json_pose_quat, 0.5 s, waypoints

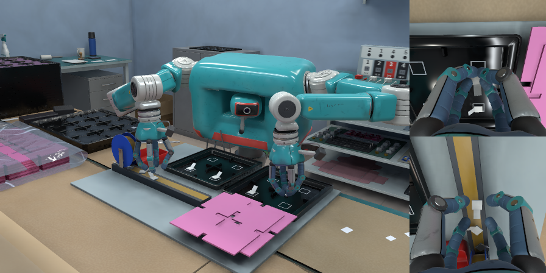R 542 -57 822, 4 13 -99, 48 -87 -9, 35, tips 0 -24 123, 25 0 123, 0 24 123, -25 0 123. L 454 295 804, 2 14 -99, 82 56 10, 14, tips 0 7 122, 8 0 122, 0 -20 125, -13 0 123. Base. Camera 1293 535 1219, -82 -48 -31, -51 86 2
{"right": {"position": [0.542, -0.057, 0.822], "rotation": [0.058, -0.967, -0.246, -0.035], "gripper": 0.035, "thumb": [0.000, -0.024, 0.123], "index": [0.025, 0.000, 0.123], "middle": [0.000, 0.024, 0.123], "ring": [-0.025, 0.000, 0.123]}, "left": {"position": [0.454, 0.295, 0.804], "rotation": [0.025, -0.464, -0.883, -0.068], "gripper": 0.014, "thumb": [0.000, 0.007, 0.122], "index": [0.008, 0.000, 0.122], "middle": [0.000, -0.020, 0.125], "ring": [-0.013, 0.000, 0.123]}, "base": [0.000, 0.000, 0.000]}

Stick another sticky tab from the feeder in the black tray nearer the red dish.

{"right": {"position": [0.543, -0.051, 0.793], "rotation": [0.055, -0.968, -0.242, -0.039], "gripper": 0.022, "thumb": [0.000, -0.017, 0.123], "index": [0.017, 0.000, 0.123], "middle": [0.000, 0.016, 0.123], "ring": [-0.017, 0.000, 0.123]}, "left": {"position": [0.458, 0.300, 0.770], "rotation": [0.019, -0.515, -0.854, -0.068], "gripper": 0.000, "thumb": [0.000, 0.005, 0.121], "index": [0.006, 0.000, 0.121], "middle": [0.000, -0.010, 0.121], "ring": [-0.008, 0.000, 0.121]}}
